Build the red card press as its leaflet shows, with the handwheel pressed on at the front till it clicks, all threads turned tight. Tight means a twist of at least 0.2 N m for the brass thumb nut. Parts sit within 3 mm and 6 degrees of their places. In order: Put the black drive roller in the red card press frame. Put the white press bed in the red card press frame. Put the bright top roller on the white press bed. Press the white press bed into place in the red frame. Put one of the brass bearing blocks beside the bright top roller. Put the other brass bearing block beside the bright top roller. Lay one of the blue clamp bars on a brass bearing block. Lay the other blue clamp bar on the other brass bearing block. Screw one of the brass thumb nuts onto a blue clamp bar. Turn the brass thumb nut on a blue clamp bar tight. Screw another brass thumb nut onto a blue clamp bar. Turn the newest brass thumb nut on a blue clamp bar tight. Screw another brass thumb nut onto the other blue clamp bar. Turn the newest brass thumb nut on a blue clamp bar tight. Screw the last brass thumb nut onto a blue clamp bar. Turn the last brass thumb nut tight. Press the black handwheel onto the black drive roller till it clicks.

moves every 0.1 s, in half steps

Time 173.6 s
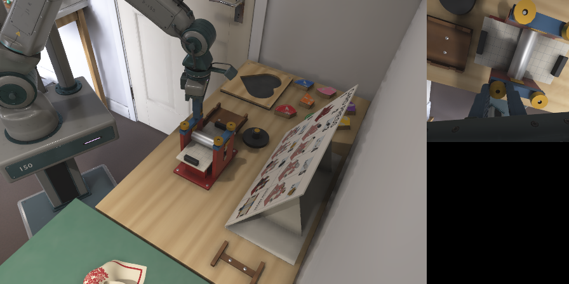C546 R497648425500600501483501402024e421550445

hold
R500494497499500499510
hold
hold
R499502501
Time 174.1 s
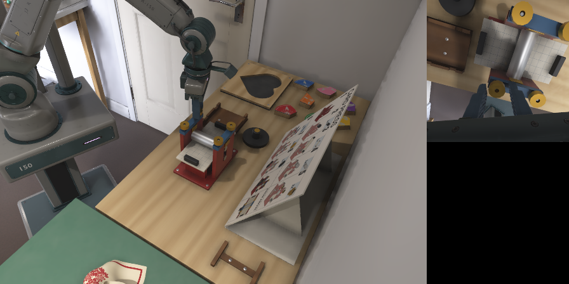C546 R497647425500600500483500402034e421550445

R499502501499492501500
R499502499500454500500
R500502497501412501500
R500500497501390501500
R500500500501386501500
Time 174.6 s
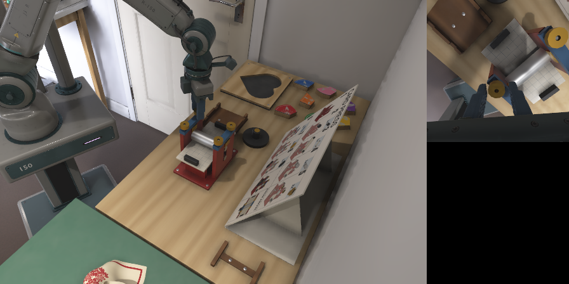C546 R497647425500600500543500410034e420549441

R500500500500386500500
R501500499500386500500
R500500500501386501500
R500500500501386501500e501498482
R500500500501386501500
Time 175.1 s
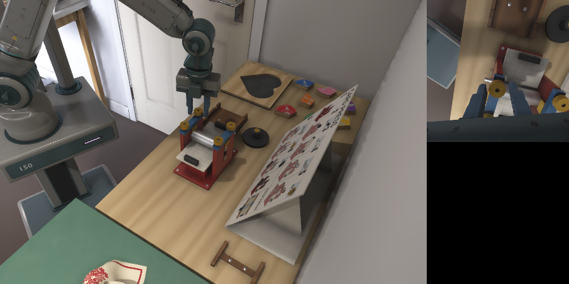C546 R497647425500600500599500490034e420548435

R501500501501386501500
R503500500501386501500
R501500499501386501500
R499500501503386500500
R499500501503386500500
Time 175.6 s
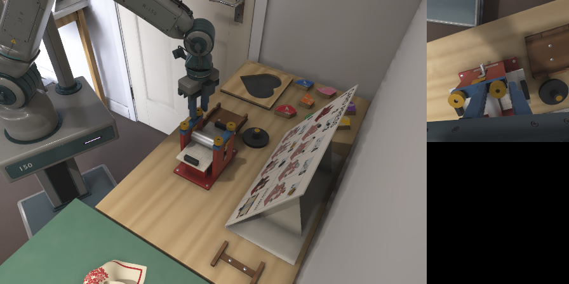C546 R497648425500600500561500580034e420548429

R500500500500386500500
R501500501500386500500
R500500503501388501500
R499500501501388501500
R499500501501386501500
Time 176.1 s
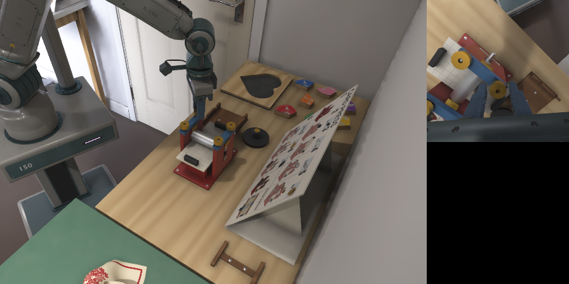C546 R497647426500600500464500593034e420549423

R499500501500386500500
R500500500501386499500
R497500500503386500500e498502482
R499500499501386501500
R499498501500386500500
